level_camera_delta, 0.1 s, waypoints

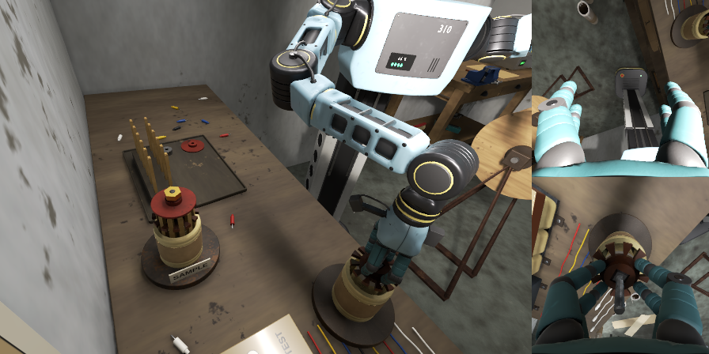R 255 404 272, 0 100 0, 45 0 89, 37, tips 17 -27 131, 19 26 131, -19 27 131, -19 -26 131. L 589 131 443, 0 100 0, -100 0 -7, 112, tips 19 66 131, 19 -66 131, -19 -66 131, -19 66 131. Base. Camera 1390, 7 63 77, 99 -11 0

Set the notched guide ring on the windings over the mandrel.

R500490499500499500505t501498501i500503500m500502500r500497500 L500500500501500500500 B500499500
